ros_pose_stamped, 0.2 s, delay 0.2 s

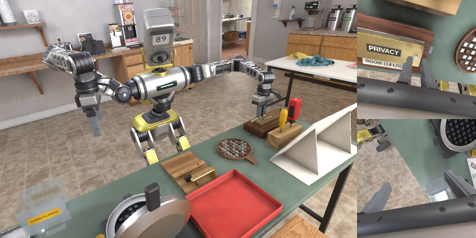R 330 -392 335, 0 0 -100, 96 -29 0, 110. L 371 418 114, 0 -5 -100, 0 -100 5, 17. Base. Camera 1025 -470 671, -77 44 -47, 53 85 -8
right_pose: {position: {x: 0.3299, y: -0.3916, z: 0.3350}, orientation: {x: 0.802, y: 0.598, z: 0.000, w: 0.000}}
right_gripper: {position: 0.1100}
left_pose: {position: {x: 0.3708, y: 0.4175, z: 0.1137}, orientation: {x: 1.000, y: -0.002, z: 0.000, w: 0.025}}
left_gripper: {position: 0.0171}
base: {forward: 0.0000, left: 0.0000, turn_left: 0.000}

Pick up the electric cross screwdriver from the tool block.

right_pose: {position: {x: 0.3299, y: -0.3918, z: 0.3350}, orientation: {x: 0.802, y: 0.598, z: 0.000, w: 0.000}}
left_pose: {position: {x: 0.4005, y: 0.4356, z: 0.2159}, orientation: {x: 0.985, y: -0.172, z: 0.004, w: 0.016}}
left_gripper: {position: 0.0571}
base: {forward: -0.0001, left: 0.0000, turn_left: 0.000}
